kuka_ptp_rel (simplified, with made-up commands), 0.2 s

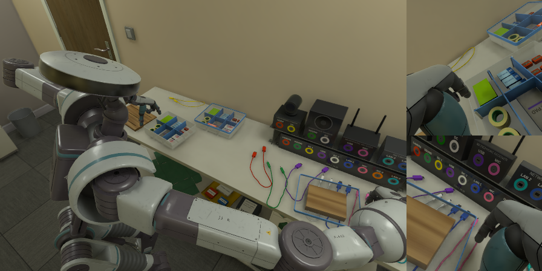R joints 107 48 -86 46 123 -63 -52, 900 -480 68, -9 12 -99, 75 66 1, 45, tips 22 13 153, 21 103 155, 9 55 93. L joints 103 128 -103 144 43 -42 61, 330 530 81, 2 -6 -100, -92 -39 0, 83, tips 21 12 152, 21 -128 153, 9 -54 93. Torso joints 429. Base. Camera 119 -690 943, 31 69 -65, 89 -44 -5

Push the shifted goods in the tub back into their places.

R: PTP_REL {A1 -0.01, A2 -0.03, A3 0.01, A4 -0.07, A5 0.02, A6 -0.02, A7 -0.04}
R: GRIP(45.6)
L: PTP_REL {A1 -3.85, A2 0.37, A3 3.90, A4 -0.84, A5 5.27, A6 3.83, A7 -6.34}
L: GRIP(83.5)
